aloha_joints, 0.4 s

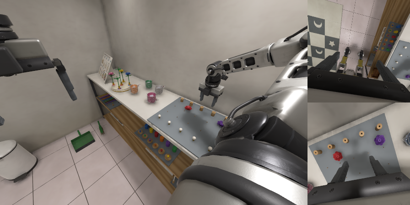R joints 24 118 -57 94 -76 59 82, 235 -651 153, -2 -21 -98, -99 13 -1, 63. L joints 125 9 -95 79 124 -97 71, 403 -14 370, 0 0 -100, 0 -100 0, 110. Torso joints 411. Base. Head -45 35. Camera 102 -62 502, 58 -58 -57, -71 -71 0
[2.180, 0.159, -1.661, 1.387, 2.162, -1.690, 1.238, 1.00, 0.426, 2.066, -0.995, 1.634, -1.327, 1.024, 1.425, 0.58, 0.411, 0.000, 0.000, 0.000, -0.785, 0.610]

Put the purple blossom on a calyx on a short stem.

[2.180, 0.158, -1.661, 1.386, 2.162, -1.690, 1.238, 1.00, 0.541, 2.161, -1.375, 1.701, -1.306, 0.733, 1.130, 0.58, 0.411, 0.000, 0.000, 0.000, -0.785, 0.609]
